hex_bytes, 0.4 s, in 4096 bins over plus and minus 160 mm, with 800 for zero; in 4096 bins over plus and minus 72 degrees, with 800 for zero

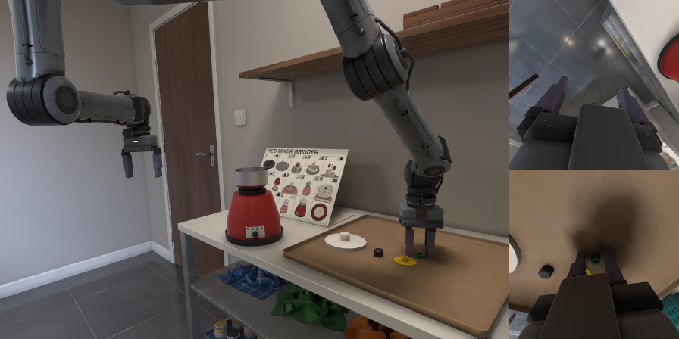R 419 345 750, -1 100 0, 96 1 -28, 36. L -367 134 958, 0 100 0, 98 0 -20, 94. Base. Camera 365, -1 14 99, 100 5 0

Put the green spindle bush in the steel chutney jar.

80580380E800800800D95800800800800800800000800800800
